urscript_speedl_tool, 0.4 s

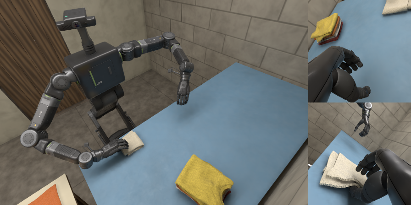R -273 874 548, 50 79 35, 65 -61 44, 35, tips 15 22 124, 21 72 125, 4 72 125, -12 72 122, -28 74 110. L 99 780 828, -9 100 2, 21 0 98, 46, tips 15 -16 124, 21 -77 125, 4 -78 125, -13 -77 122, -27 -80 109. Base. Camera 1712, -6 69 72, 100 9 0

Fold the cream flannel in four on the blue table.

speedl(in_tool([0.001, 0.006, 0.006, -0.02, -0.01, -0.01]), a=5) # right
rq_move(161) # right
set_thumb([0.000, 0.000, 0.000]) # right
set_index([0.000, 0.000, 0.000]) # right
set_middle([0.000, 0.000, 0.000]) # right
set_ring([0.000, 0.000, 0.000]) # right
set_little([0.000, 0.000, 0.000]) # right
speedl(in_tool([0.000, 0.000, 0.000, 0.00, 0.00, 0.00]), a=5) # left
rq_move(133) # left
set_thumb([0.000, 0.000, 0.000]) # left
set_index([0.000, 0.000, 0.000]) # left
set_middle([0.000, 0.000, 0.000]) # left
set_ring([0.000, 0.000, 0.000]) # left
set_little([0.000, 0.000, 0.000]) # left
set_base([0.000, 0.000, 0.000])
